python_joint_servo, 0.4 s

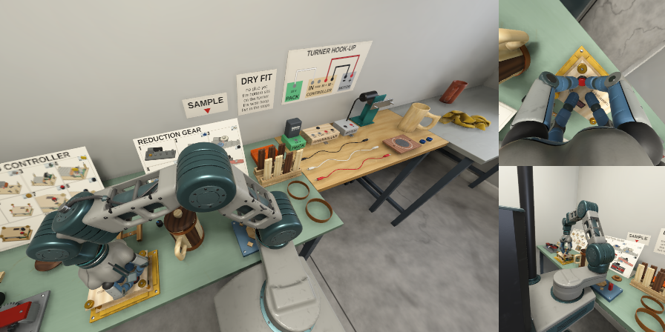R joints 9 -92 28 86 -1 66 -7, 277 400 105, 0 0 -100, 0 100 0, 24, tips 0 -22 157, 21 0 158, 0 22 157, -21 0 157. Torso joints 574. Base. Camera 15 133 698, 65 -26 -71, -37 -93 0
arm.servo_j([0.161, -1.604, 0.488, 1.505, -0.009, 1.150, -0.121])
arm.gripper.move(0.024)
arm.move_thumb(0.000, -0.022, 0.157)
arm.move_index(0.021, 0.000, 0.158)
arm.move_middle(0.000, 0.022, 0.157)
arm.move_ring(-0.021, 0.000, 0.157)
torso.move(0.574)
base.move(0.000, 0.000, 0.000)

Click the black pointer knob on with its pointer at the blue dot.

arm.servo_j([0.091, -1.426, 0.539, 1.350, -0.011, 1.254, -0.418])
arm.gripper.move(0.035)
arm.move_thumb(0.000, -0.027, 0.157)
arm.move_index(0.027, 0.000, 0.158)
arm.move_middle(0.000, 0.027, 0.157)
arm.move_ring(-0.027, 0.000, 0.157)
